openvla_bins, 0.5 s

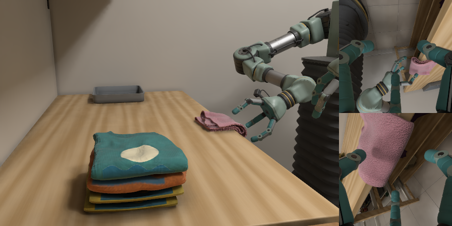R 248 44 1049, -85 52 -4, 49 82 30, 104, tips 0 -60 147, 52 30 147, -52 30 147. L 391 -8 787, -26 82 51, -76 15 -63, 79, tips 0 48 147, 41 -24 147, -41 -24 147. Base. Camera 289, 0 -97 -24

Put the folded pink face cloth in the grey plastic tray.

117 131 126 125 126 135 187 128 128 128 128 128 128 128 128 128 128 128 128 128 128 128 143 128 128 128 128 128 128 128 128 128 128 128 128
